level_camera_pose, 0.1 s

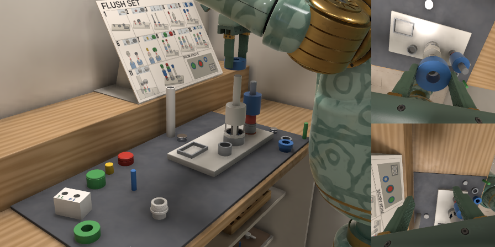R 183 184 1250, 0 100 0, 93 -1 -36, 68. L 129 230 991, 0 100 0, 61 0 79, 53. Base. Camera 483, 0 38 93, 100 -1 0
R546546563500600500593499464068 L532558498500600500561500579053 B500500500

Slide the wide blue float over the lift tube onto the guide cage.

L534560496500600500561500579043
